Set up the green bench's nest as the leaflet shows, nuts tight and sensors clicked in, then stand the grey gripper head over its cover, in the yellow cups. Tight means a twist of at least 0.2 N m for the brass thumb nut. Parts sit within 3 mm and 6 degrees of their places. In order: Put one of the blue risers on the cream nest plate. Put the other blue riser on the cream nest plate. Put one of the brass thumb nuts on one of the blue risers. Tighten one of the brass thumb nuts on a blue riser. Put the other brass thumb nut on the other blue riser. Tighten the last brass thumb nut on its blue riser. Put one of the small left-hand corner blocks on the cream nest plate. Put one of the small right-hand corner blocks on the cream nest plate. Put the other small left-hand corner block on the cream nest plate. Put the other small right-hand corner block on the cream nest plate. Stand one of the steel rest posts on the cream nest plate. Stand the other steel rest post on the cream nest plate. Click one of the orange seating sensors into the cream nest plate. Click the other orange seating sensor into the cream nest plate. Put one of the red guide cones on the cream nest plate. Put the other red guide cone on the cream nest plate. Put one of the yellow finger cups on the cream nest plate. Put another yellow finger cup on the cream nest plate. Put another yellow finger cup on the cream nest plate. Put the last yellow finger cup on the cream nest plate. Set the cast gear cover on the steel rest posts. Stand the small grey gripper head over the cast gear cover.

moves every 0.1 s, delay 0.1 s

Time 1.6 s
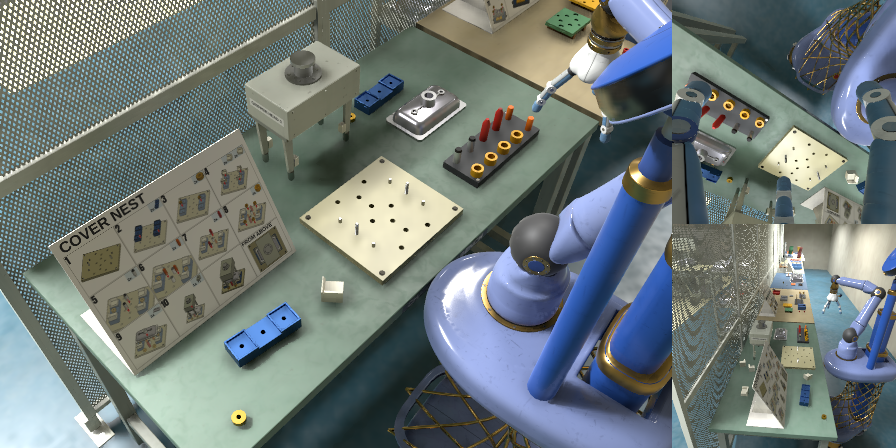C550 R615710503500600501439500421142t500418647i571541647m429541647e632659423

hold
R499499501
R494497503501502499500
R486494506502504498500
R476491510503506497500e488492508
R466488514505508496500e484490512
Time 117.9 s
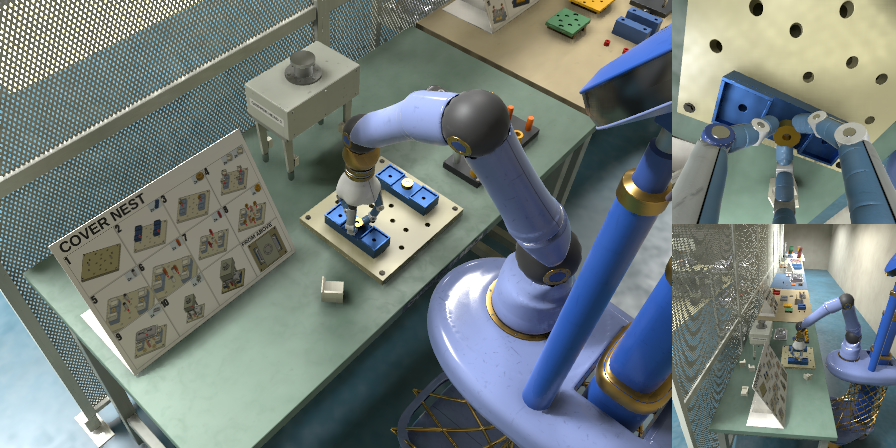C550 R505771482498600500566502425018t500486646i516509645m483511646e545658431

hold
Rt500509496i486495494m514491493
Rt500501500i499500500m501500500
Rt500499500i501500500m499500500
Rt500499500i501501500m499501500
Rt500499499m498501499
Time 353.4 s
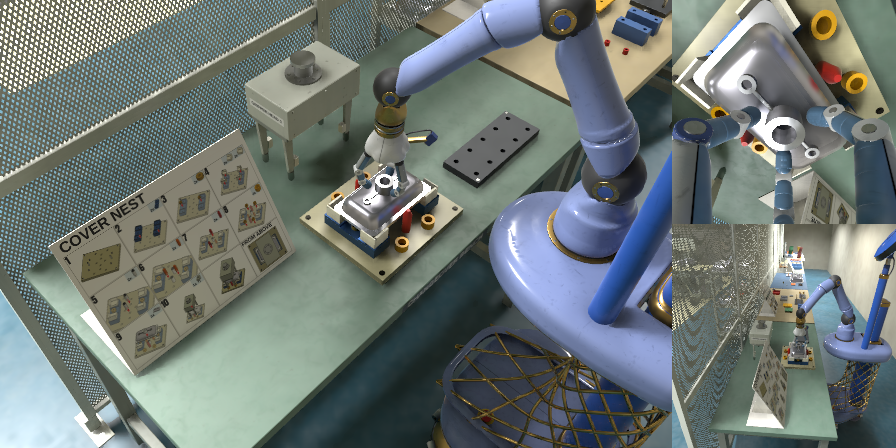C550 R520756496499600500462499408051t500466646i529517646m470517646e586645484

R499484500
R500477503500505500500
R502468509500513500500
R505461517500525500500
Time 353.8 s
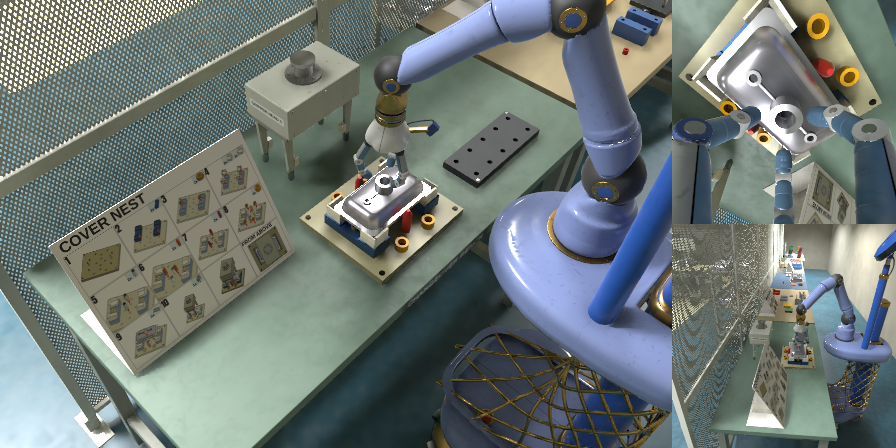C550 R520749497499600500460499409051t500466646i529517646m470517646e589643482

R507459527500536499500
R508461532500543499500
R508465533500546499500
R509467534500547499500
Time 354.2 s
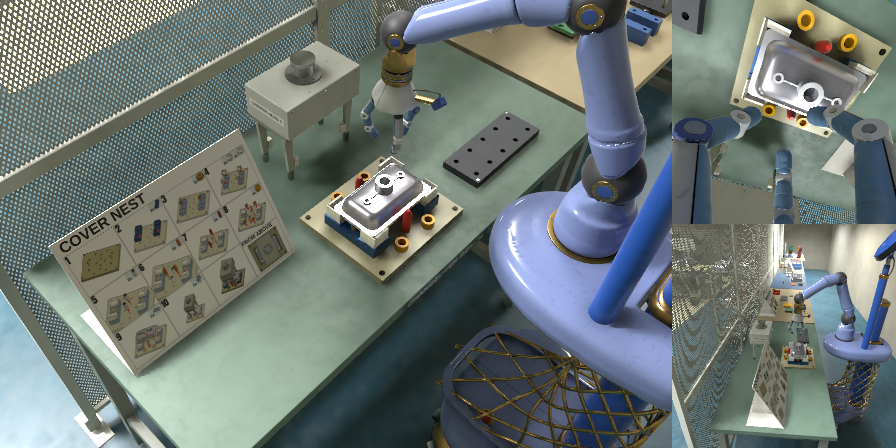C550 R523731508499600500418499443051t500466646i529517646m470517646e595640480

R509467535500547499500
R509467535500544500500
R508467534500538500500
R507471530500529499500
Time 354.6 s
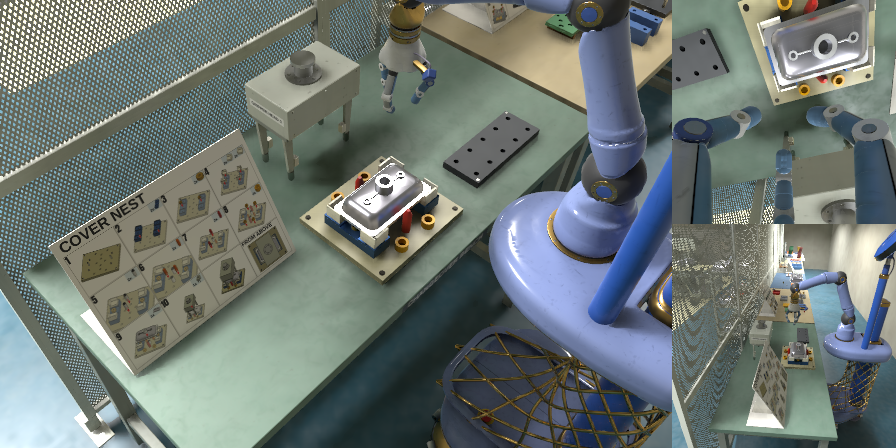C550 R527717522499600500400499506051t500466646i529517646m470517646e597639481

R506477524500519499500
R504486515500510500500
R502494507
hold
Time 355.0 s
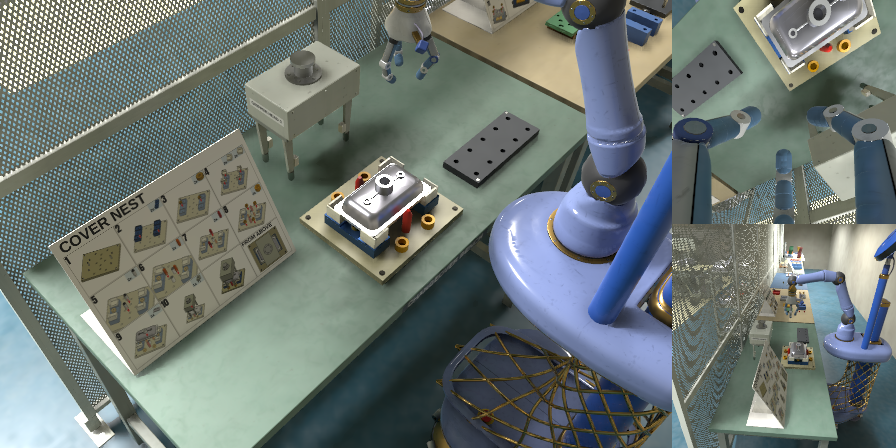C550 R529709531500600500404500529051t500466646i529517646m470517646e596640484

hold
hold
B500503500
B501511500
B501522500
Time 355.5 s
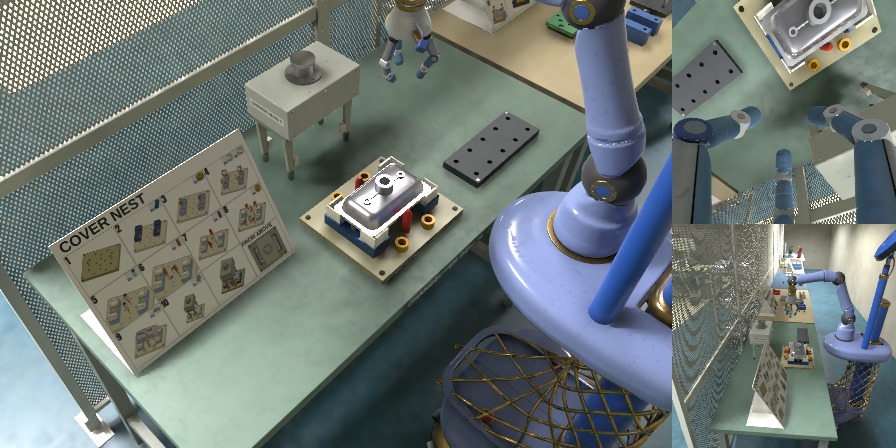C550 R529708531500600500405500530051t500466646i529517646m470517646e596640484

B502533500
B503541500
B503545500
B503545500
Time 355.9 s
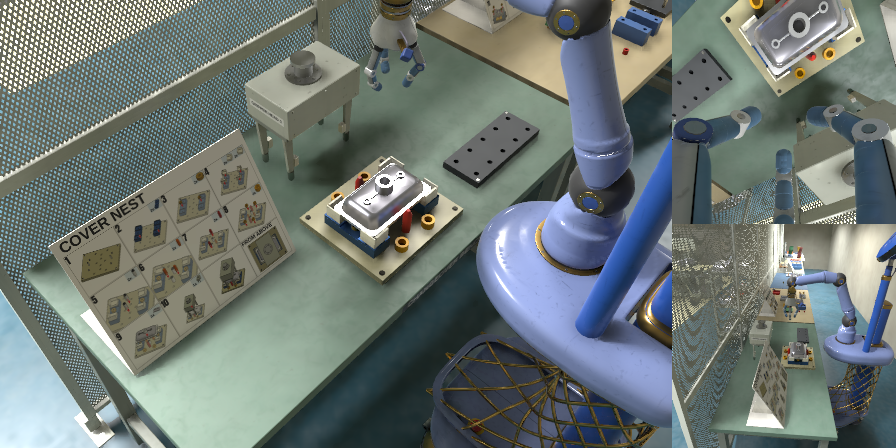C550 R520708523500600500405500530051t500466646i529517646m470517646e586640475

B503542500
B502536500
B501526500
B501514500
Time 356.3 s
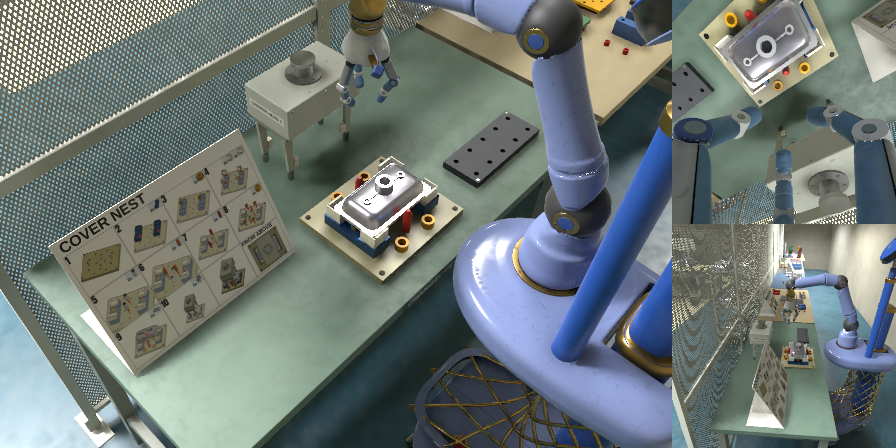C550 R507709511500600500405500530051t500466646i529517646m470517646e574640464

R502499501500500500500
hold
hold
R499500499
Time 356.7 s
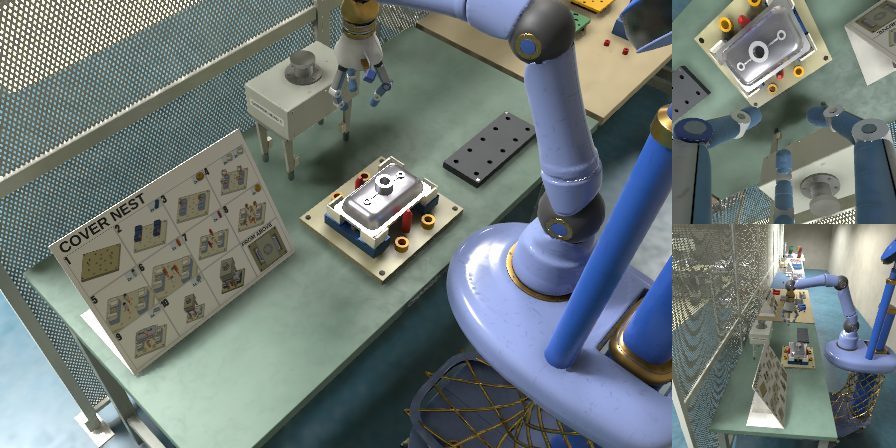C550 R505708509500600500405500530051t500466646i529517646m470517646e571640461

hold
hold
hold
R495494511501505501500t500498500i502501500m499501500
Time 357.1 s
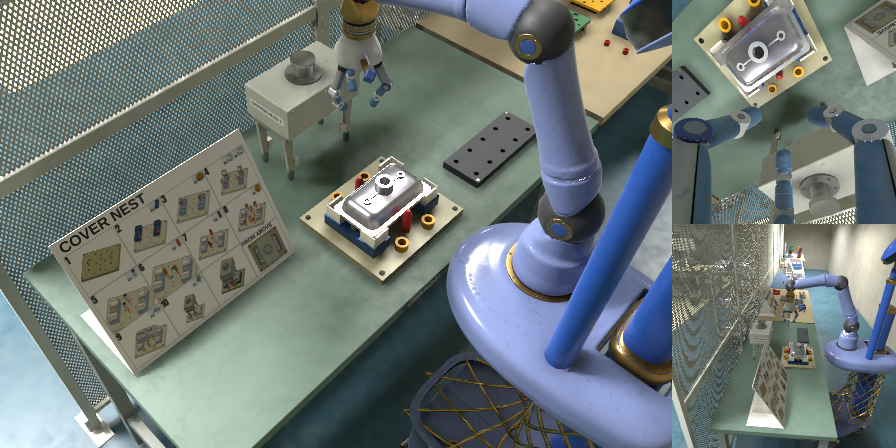C550 R504708509500600500405500530051t500466646i529517646m470517646e571640461

R489489524502510502500t500492500i507504500m494504500
R483487536503514504500t500489500i510505500m491505500
R478487544504516505500
R475490548504516505500
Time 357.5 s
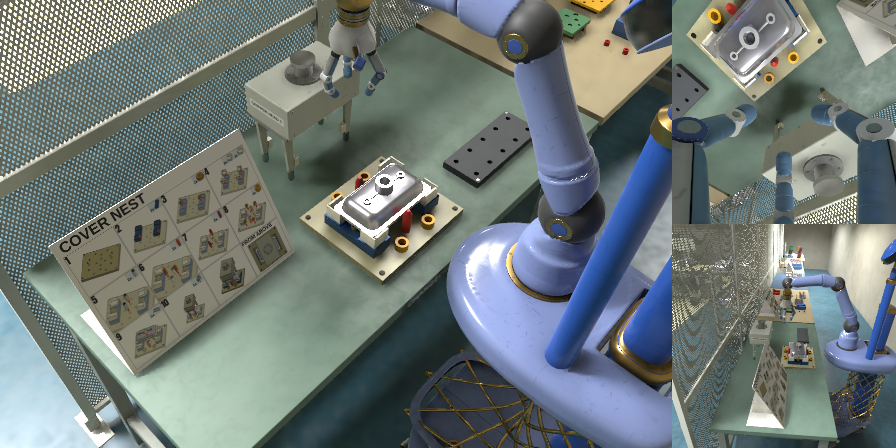C550 R500705517497600502409497541064t500459646i534520646m466520646e567643465

R472496548504515506500
R470501547504514506500m499501500
R471505545503512506500
R475508537503509506500
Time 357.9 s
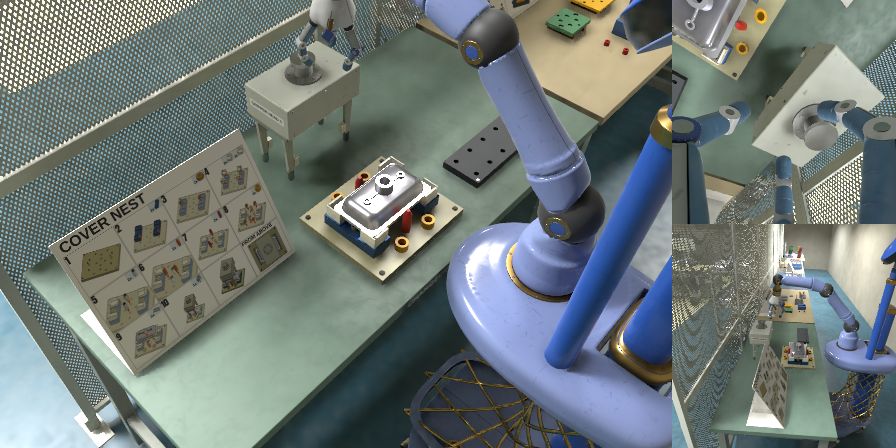C550 R489702537491599508420488559073t500455646i539522646m461522646e554656478

R481509528504506506500
R489504515
hold
hold
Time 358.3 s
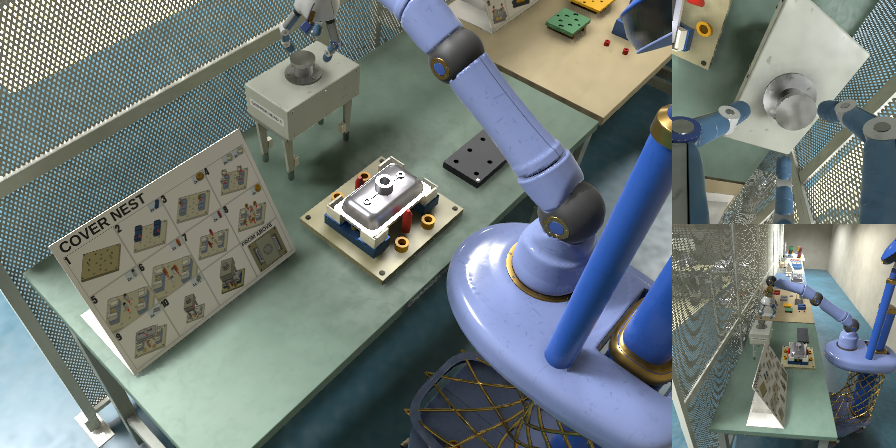C550 R481705548486598513427481566073t500455646i539522646m461522646e547671488

hold
hold
R500500500
R497506502500500501500
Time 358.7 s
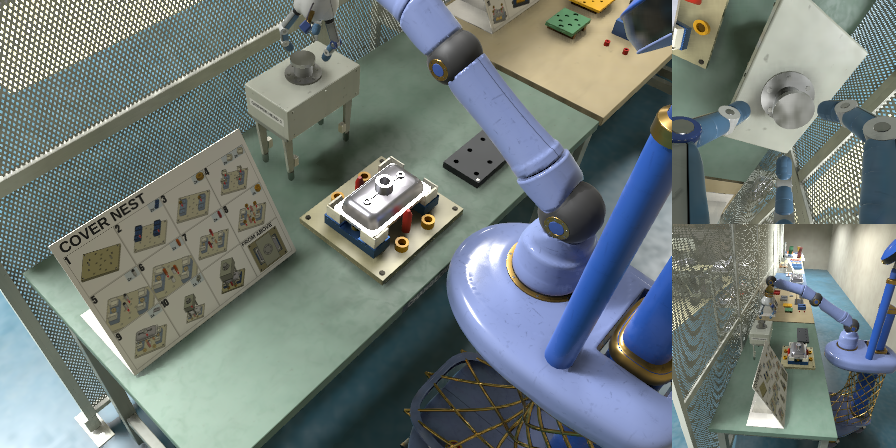C550 R481705549486598513427480566073t500455646i539522646m461522646e546671488

R491516505501500501500
R488525507
R490529506499499500500
R494527504498499499500
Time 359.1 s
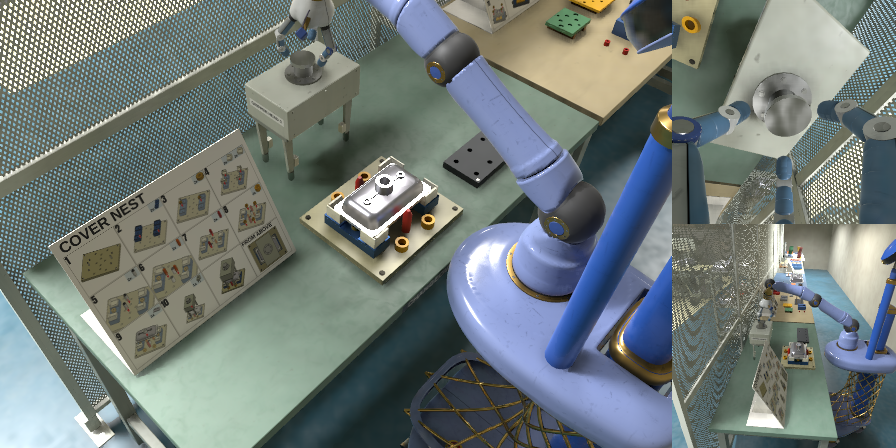C550 R478710550485598514427479566073t500455646i539522646m461522646e545673489

R498521503
R499513501500500499500
R500505500
hold
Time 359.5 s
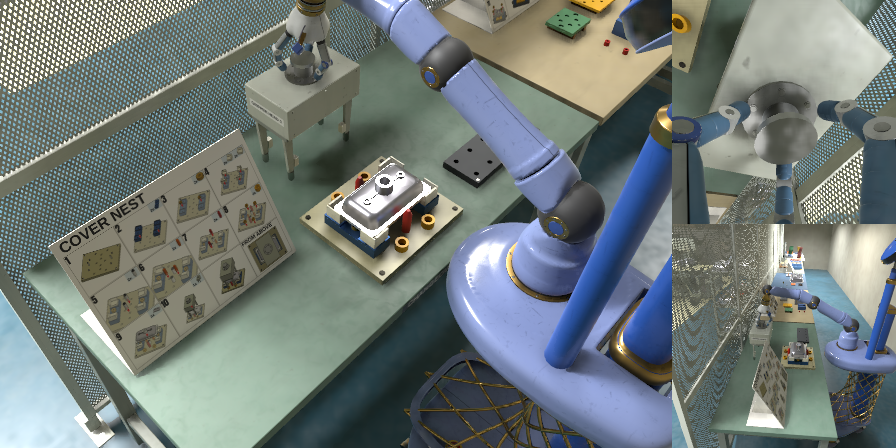C550 R476720552486598512427482565073t500455646i539522646m461522646e544676490

hold
hold
Rt500517501i490495502m510494502
Ri493496503m507496503
